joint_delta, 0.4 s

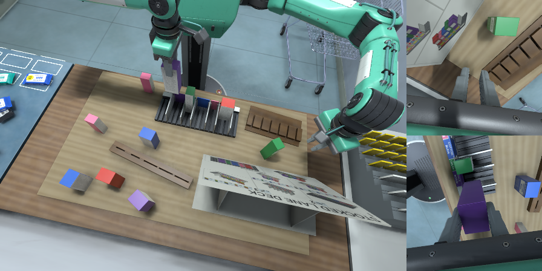R joints 118 29 -93 112 -64 91 4, 460 -60 272, 0 -1 -100, 98 -20 0, 38. L joints 101 53 -92 82 95 -98 137, 655 396 196, 0 0 -100, -95 -30 0, 18. Torso joints 593. Base. Camera 876 19 728, -39 5 -92, -3 100 7

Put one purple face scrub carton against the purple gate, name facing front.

R500480507505505496510498 B500500500
